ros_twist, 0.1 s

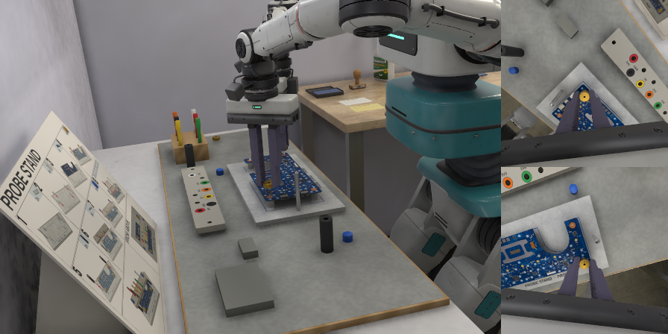R 375 -130 74, 0 0 -100, -34 -94 0, 21. L 444 106 84, 0 0 -100, 87 -50 0, 21. Base. Camera 550 1031 461, -7 -93 -35, -99 11 -9

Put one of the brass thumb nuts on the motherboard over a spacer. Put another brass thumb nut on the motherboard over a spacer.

right_twist: {linear: {x: 0.000, y: 0.000, z: 0.000}, angular: {x: 0.00, y: 0.00, z: 0.00}}
right_gripper: {position: 0.000}
left_twist: {linear: {x: -0.003, y: 0.002, z: -0.013}, angular: {x: 0.00, y: 0.00, z: 0.00}}
left_gripper: {position: 0.000}
cmd_vel: {linear: {x: 0.000, y: 0.000}, angular: {z: 0.00}}
